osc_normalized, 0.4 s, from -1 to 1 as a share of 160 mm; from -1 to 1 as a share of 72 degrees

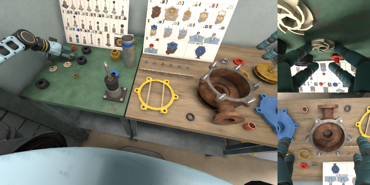R 402 -299 1120, 0 0 -100, 0 100 0, 112, tips 19 -66 131, 19 66 131, -19 66 131, -19 -66 131. L 583 534 846, 65 -18 -74, 26 97 0, 37, tips 18 25 131, 19 -28 131, -19 -17 129, -19 17 129. Base. Camera 119 14 1289, 52 11 -85, 21 -98 0

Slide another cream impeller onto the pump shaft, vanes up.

[0.002, 0.001, -0.001, 0.000, 0.000, 0.000, -1.00, 0.000, 0.000, 0.000, 0.000, 0.000, 0.000, 0.000, 0.000, 0.000, 0.000, 0.000, 0.000, -0.004, -0.024, 0.071, 0.003, 0.000, -0.014, 0.61, 0.000, 0.000, 0.000, 0.000, 0.000, 0.000, 0.000, 0.000, 0.000, 0.000, 0.000, 0.000, 0.000, 0.000, 0.000]
